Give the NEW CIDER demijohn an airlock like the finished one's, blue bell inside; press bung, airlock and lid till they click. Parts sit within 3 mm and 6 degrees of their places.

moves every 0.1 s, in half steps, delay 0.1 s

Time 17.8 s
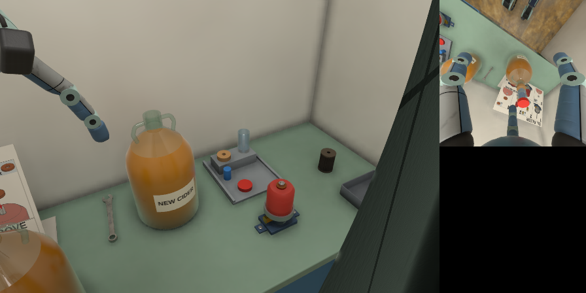C536 R450546307501600500413501450142t500418647i571541647m429541647e511473246

hold
B500499500
B501495500
B501489500
B501483500
B502479500
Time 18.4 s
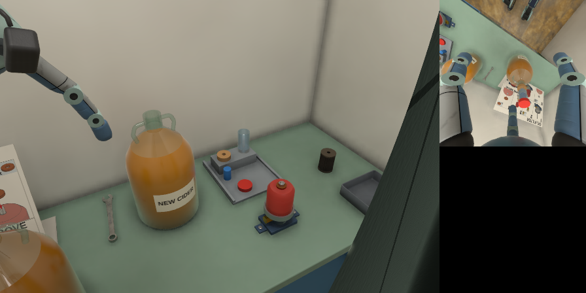C536 R453546308501600500413501450142t500418647i571541647m429541647e515473249

B503475500
B503471500
B503468500
B503466500
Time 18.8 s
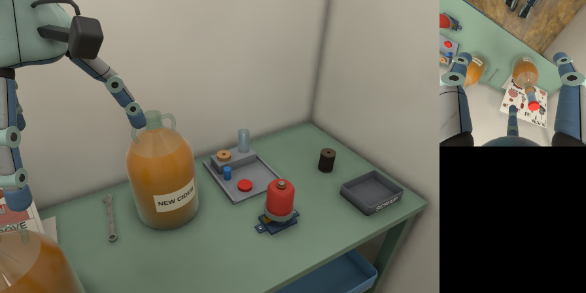C536 R462546315501600500413501450142t500418647i571541647m429541647e525473256

B503465499
B503464499
B503465500
B503466500
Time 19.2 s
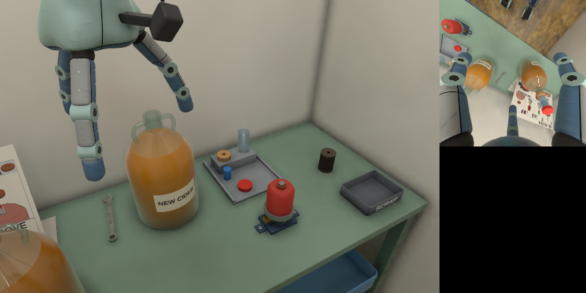C536 R476546324501600500413501451142t500418647i571541647m429541647e538473265

B503467500
B503470500
B503473500
B502478500
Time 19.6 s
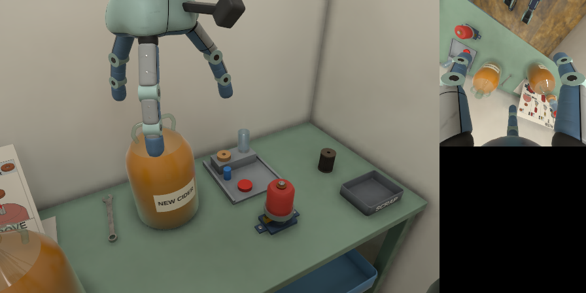C536 R489546333501600500413500451142t500418647i571541647m429541647e549473273

B502482500
B502486500
B501491500
hold
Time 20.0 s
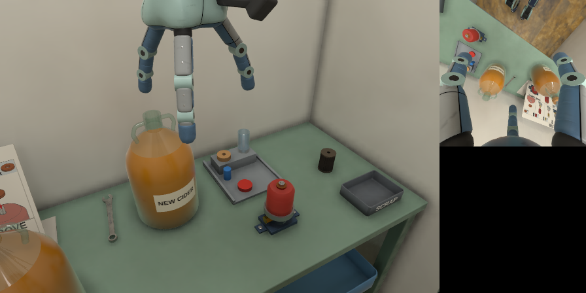C536 R493546337501600500413500451142t500418647i571541647m429541647e554473277

hold
hold
hold
hold
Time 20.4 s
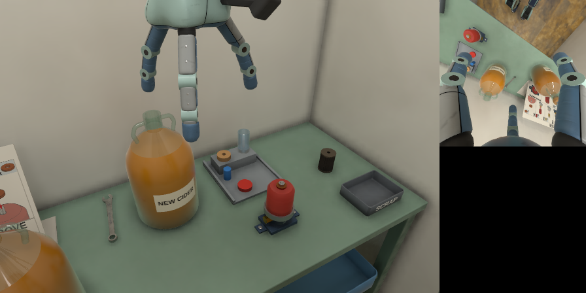C536 R493546337501600500413501451142t500418647i571541647m429541647e554473276

hold
hold
R508508513500498500500t500505500i495497500m505497500
R518520532500496500500t500512500i490494500m510494500
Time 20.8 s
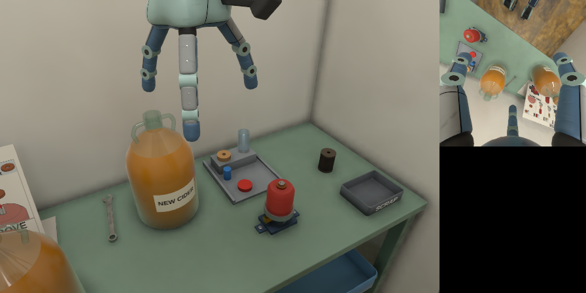C536 R494546337501600500413501450142t500418647i571541647m429541647e554473277

R526534553500492500500t500511500i490494500m510494500
R528544567500486500500t500509499i491495499m509495499
R531550577502482500500t500506500i491495500m509495500
R530554585502480500500t500505500i490495500m510495500
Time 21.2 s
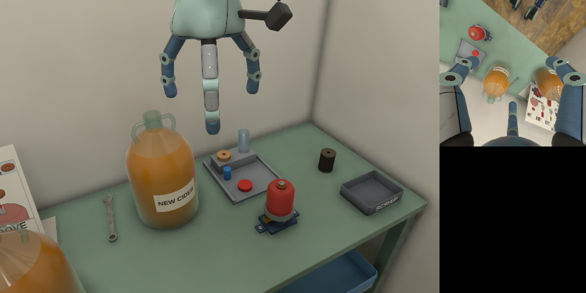C536 R500555352500600499419500442115t500433647i556532647m444532647e549474283

R526560590502476500500t500506500i490494500m510494500
R522560590502474500500t500507500i490494500m510494500
R518560589502474500500t500508500i490494500m510494500
R516564589504472500500t500508500i490494500m510494500
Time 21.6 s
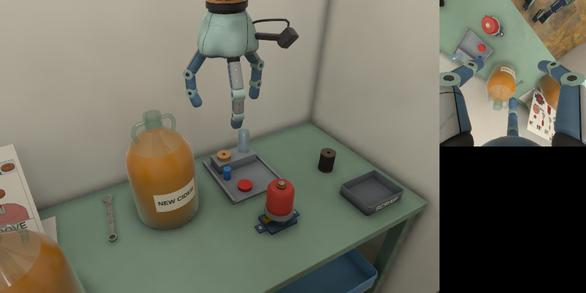C536 R505566369500600499429499429094t500440647i546526647m454526647e541478298

R512564589504472500500t500508500i490494500m510494500
R508564588502472500500t500509500i490494500m510494500
R504566588502474500500t500509500i495497500m505497500
R502566588502474500500t500511500i495497500m505497500
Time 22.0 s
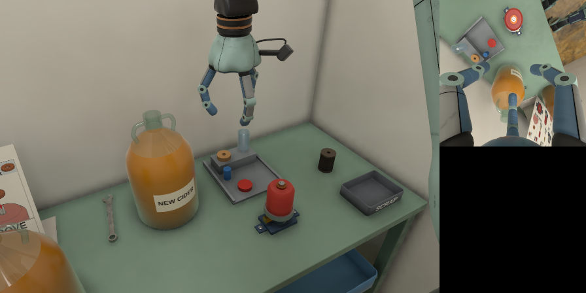C536 R507580388500600499446499416069t500451647i534519647m466519647e536487316

R498566587502476500500t500512500
R493568583504478500500t500503500i494497499m506497499
R491570582504480502500t500513496i481489493m519489493
R487574582502482502500t500505499i494497499m506497499
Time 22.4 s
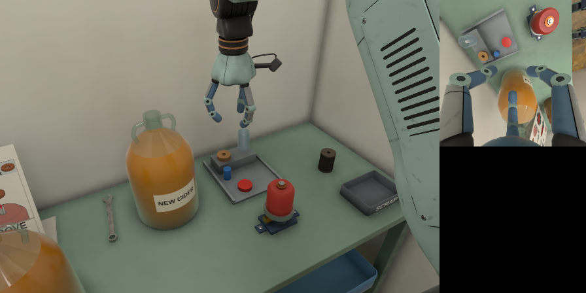C536 R507595407500600499461499408053t500461647i528516646m472516646e532501334

R485574578502490500500t500514496i488493495m512493495
R482576574502496500500t500497502i510506503m490506503
R480582571
R481584563
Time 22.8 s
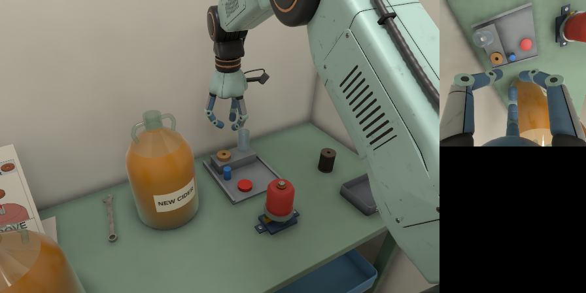C536 R504611423500600499468499405038t500470645i522513644m478513644e528521348

R483586546
R487578528
R491564513
R496542504
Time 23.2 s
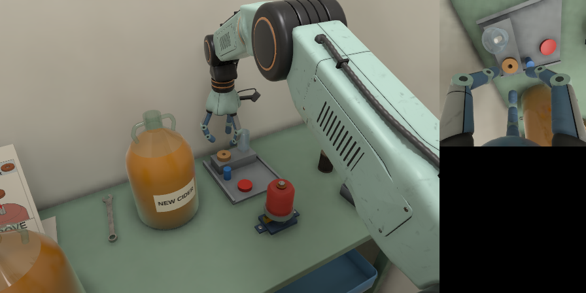C536 R501630432500600499468499405052t500465647i529517646m471517646e526538355

R500520500
hold
R500500500
hold
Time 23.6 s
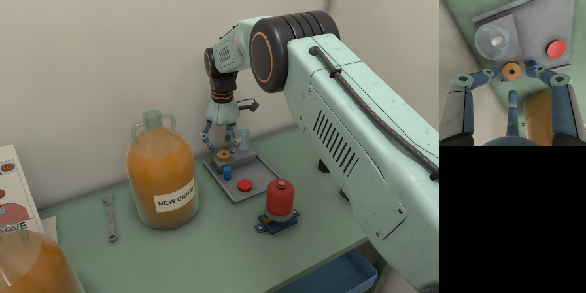C536 R501633433500600500468500405052t500465647i529517646m471517646e525539356

R500504500
R500514500
R498526502
R498532502
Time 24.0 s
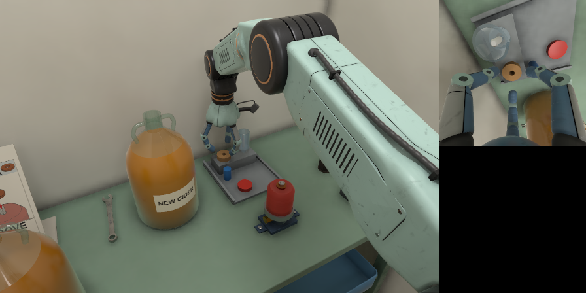C536 R500636433500600500468500405052t500465647i529517646m471517646e525541356

R498530502
R500522500
R500514500
R500508500
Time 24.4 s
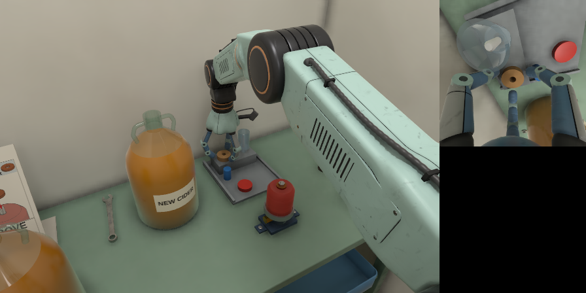C536 R500641433500600500468500405052t500465647i529517646m471517646e525545357

hold
hold
Rt500505500i496498500m504498500
hold
Rt500505500i496498500m504498500
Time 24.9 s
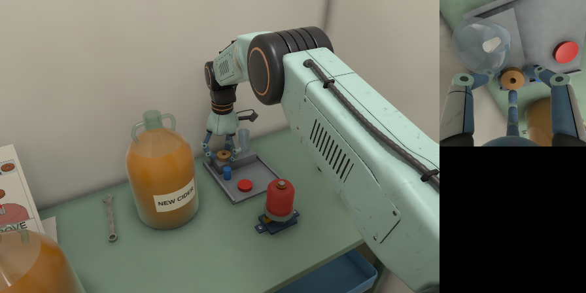C536 R500641433500600500468500405045t500470647i526515646m474515646e525545357

Rt500505500i496498500m504498500
Rt500505500i496498500m504498500
Rt500505500i496498500m504498500
Rt500501500i499499500m504497500
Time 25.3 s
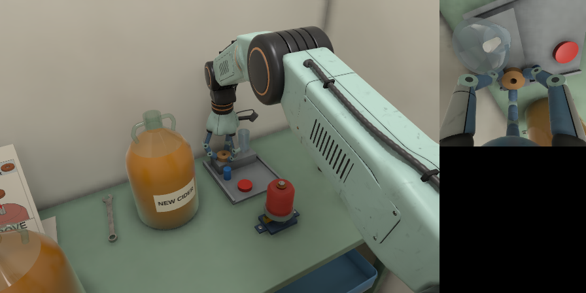C536 R500641433500600500468500405037t500474647i523514647m477514647e525545357

Rt500506498i493496498m506496498
Rt500516493i481489490m519489490
Rt500520491i476486487m523487487
R500498500
R500484498t500519491m522487487
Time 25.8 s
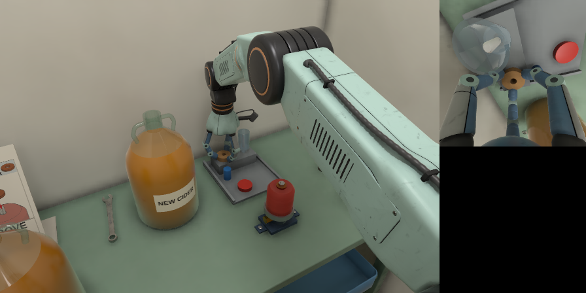C536 R500641433500600500468500405034t500475646i522513646m478513646e525545357

R500468498i477487487m523486487
R500452498t500520491i476487487
R498440498i475486486m524486486
R493424495m525485486
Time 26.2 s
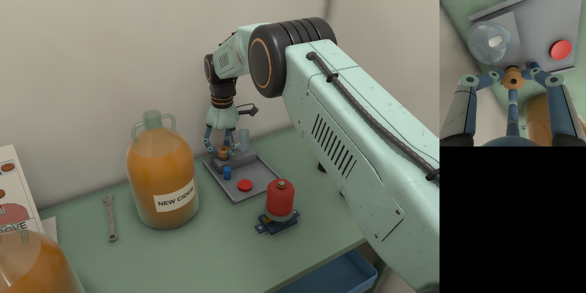C536 R500634433500600500468500405034t500476646i522513646m479513646e525538355

R487408487t500521490i474486485m525485485
R482402480i474485485m526484485
R475404473500498500500t500523489i472484483m527483483
R468402467t500525487i469483480m530482480
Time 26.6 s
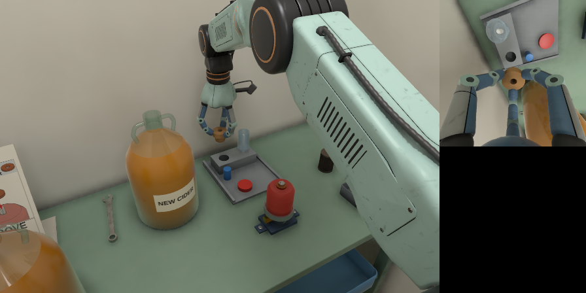C536 R497614429500600500468500405034t500476646i522512646m479513646e525525349

R466404466
R463410462498496498500
R459410460498494500500
R457412457498494500500
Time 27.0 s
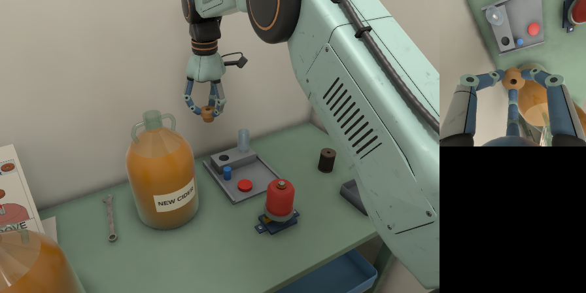C536 R489593421500600500470500405033t500476646i522512646m479513646e523514341

R456418453498492500500
R452420451500492500500
R450424449500492500500
R445428442498492500500
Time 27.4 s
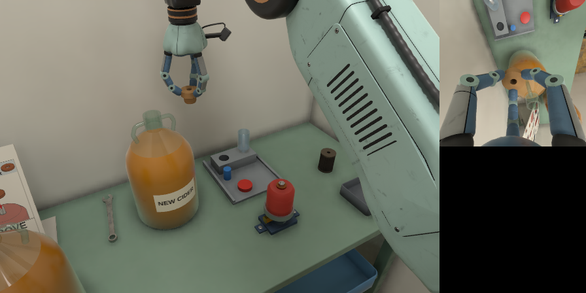C536 R479574411500600501475501403033t500476646i522512646m479513646e520506333

R443438440498494500500
R446458446498496500500
R450478451498496500500
R463506462
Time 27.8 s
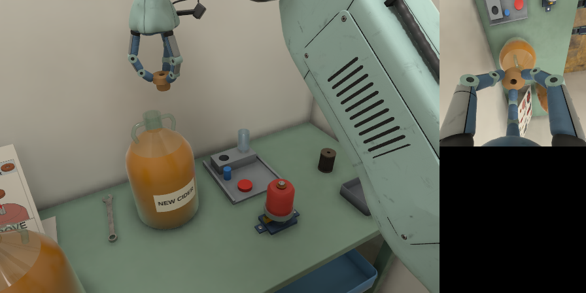C536 R467563399500600500479500402033t500476646i522512646m479513646e516503327

R477526474500498500500
R488532487
R496528496
R498524500
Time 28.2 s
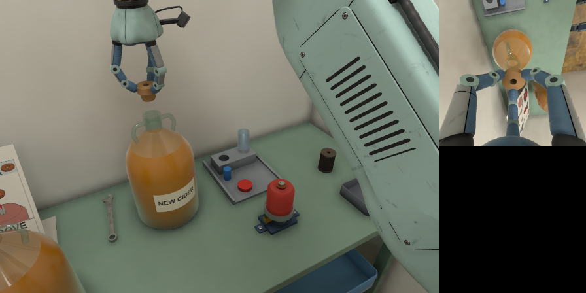C536 R462568394500600500481500402033t500476646i522512646m479513646e515502325

R500516500
R500508500
Ri469484481m530481480
hold
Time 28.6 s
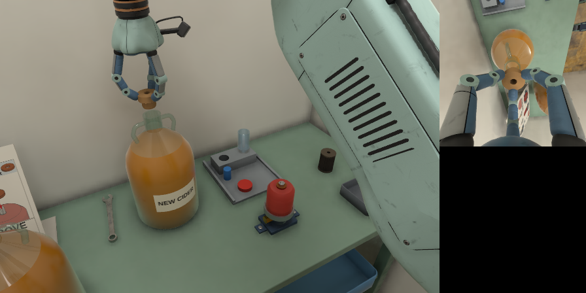C536 R462571394500600500481500402033t500476646i522512646m479513646e515502325

hold
R500512502500506502500
R502524504498510502500
R502524504
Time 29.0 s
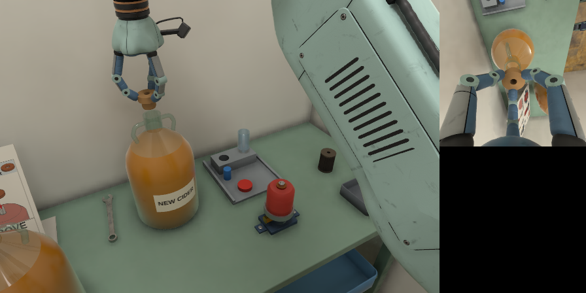C536 R462573394499600500477499403033t500476646i521513646m478513646e515502326

R500518502
R500514500
R500514500
R500514500
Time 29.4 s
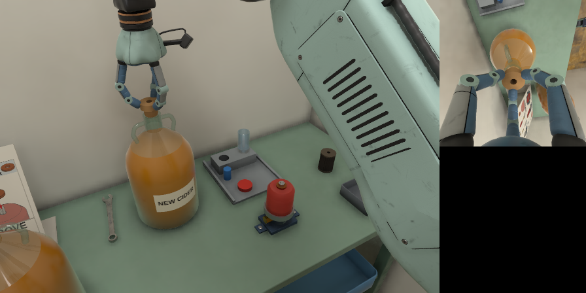C536 R462576394499600499477499403033t500476646i521513646m478513646e515503326

R500514500
R500512500
hold
hold
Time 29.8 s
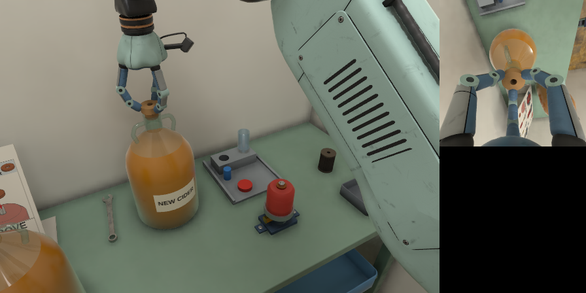C536 R462578394499600500477499403033t500476646i521513646m478513646e515503326

hold
R500512500t500527486i466483477m534479476
R500520500t500529484i464482474m536478473
R500522500i463481473m536478472
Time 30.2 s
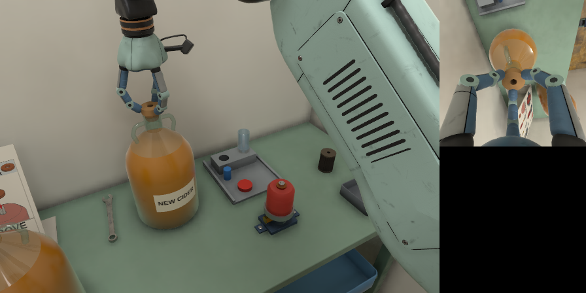C536 R463579394499600500477499403033t500476645i521512645m478513646e515503326

R500526500i464482475
R500532500
R500536500t500530483i465479475m536479474
hold
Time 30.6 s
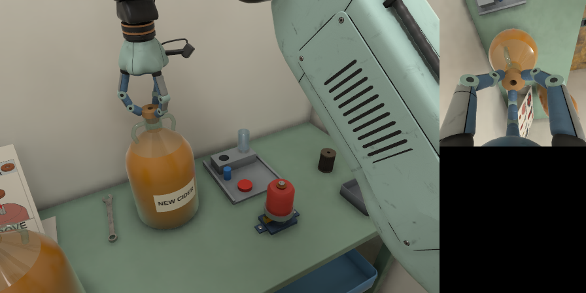C536 R463581394498600500477500403032t500477645i520512644m478513645e515503326

hold
R498518500
R498510500
R498502500
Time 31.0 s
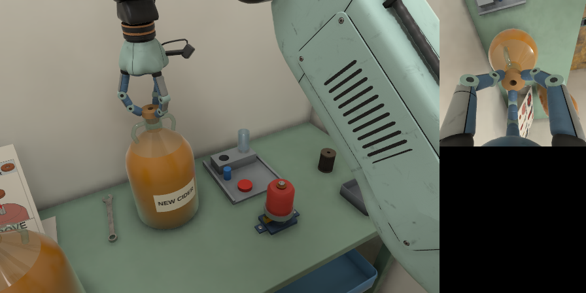C536 R463580394499600500476499403032t500477645i521512645m478513645e515503326

R498496500500500500500
R500496500
R500496500
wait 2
Rt500516493i480489490m521488490
Rt500499500i499500500m501500500
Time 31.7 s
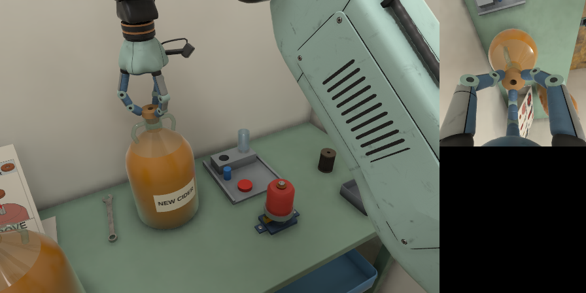C536 R463580394499600499476499403033t500477645i521512645m478513645e515503326

Rt500498500i501501500m498501500
Rt500497500i503502500m497502500
Rt500494500i505503500m495503500
Rt500492500i506503500m495503500
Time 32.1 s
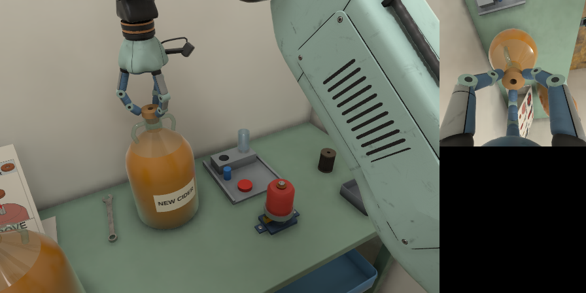C536 R463580394499600500476499403040t500473646i524514646m475515646e515503326

Rt500495500m497502500
hold
Rt500499501i501501501
hold
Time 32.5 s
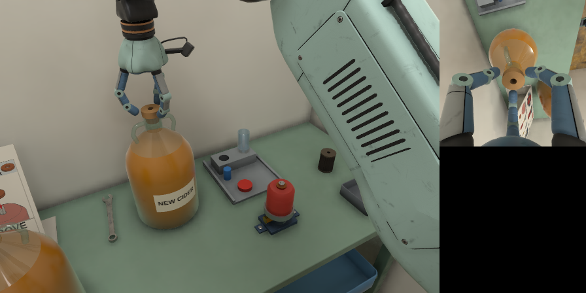C536 R463580394499600500476499403052t500466647i529517647m471517646e515503326

Rm499500500
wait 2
R500482500t500503499i496498499m503498499
R500462500t500510497i488493496m511493497
R507448505t500504499i495497499m504498499
R515448512t500510497i488493496m511493496
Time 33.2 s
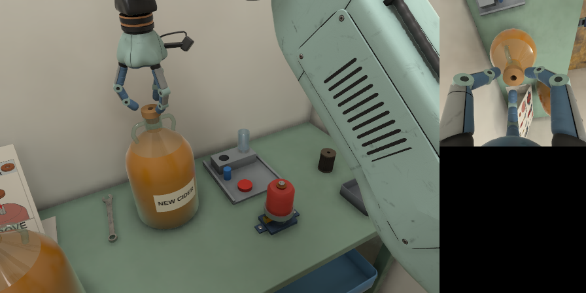C536 R463574395499600500476499403038t500472645i523513645m476513645e515502326

R531462529t500496502i506503502m495503502
R547480543t500495502
R563504555m493504503
R574520564500502498500
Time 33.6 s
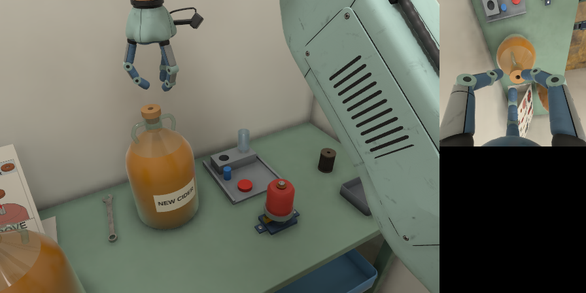C536 R471567402498600500476499403043t500470646i525515646m474515646e519503330

R576536566
R574544564
R572552564
R567556561
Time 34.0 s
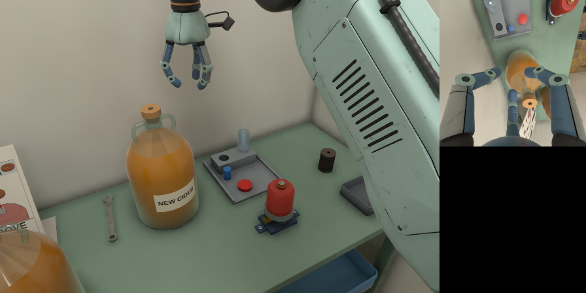C536 R489577418499600499476499403047t500469647i527516646m473515647e524510339

R567562559502500498500
R565564555
R560570554
R558572550502502500500
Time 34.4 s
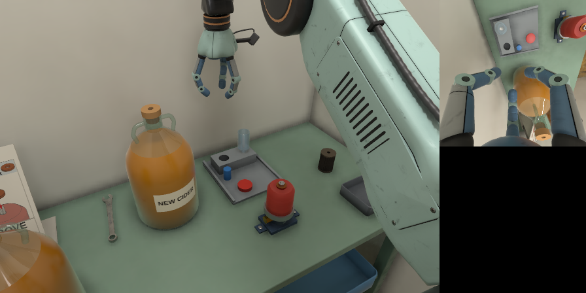C536 R502589429500600499476499403047t500469647i527516646m473515647e529520348

R554578546
R547584543
R536584532
R525580521
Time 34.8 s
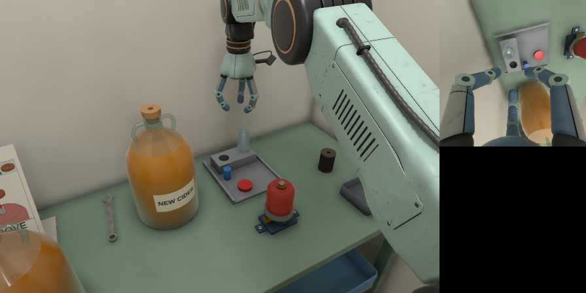C536 R513607439500600499475499403047t500469647i527516646m473515647e533533356

R513560511
R502538504
R500520500
hold
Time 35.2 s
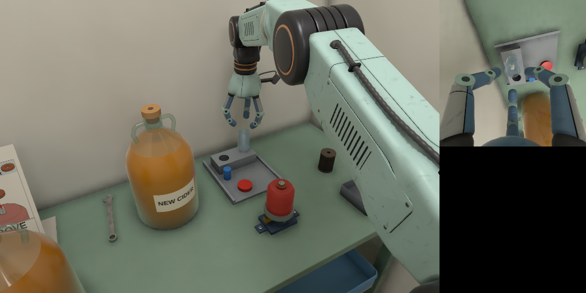C536 R516619441500600500475500403047t500469647i527516646m473515647e534538358

R500500500
hold
R498502500
R498516500
R500534500
